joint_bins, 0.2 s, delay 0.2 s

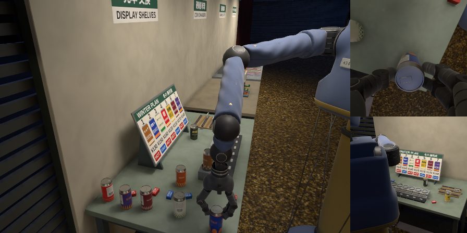R joints 86 2 -114 62 -66 7 -2, 885 87 94, 1 0 -100, -90 43 -1, 45, tips 0 -34 176, 15 33 178, -15 33 178. Torso joints 913. Base. Camera 1285 725 797, -32 -87 -38, -94 35 -1

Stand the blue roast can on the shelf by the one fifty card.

133 139 133 148 124 124 137 46 128 128 128 128 126 128 128 127 129 128 128 128 128
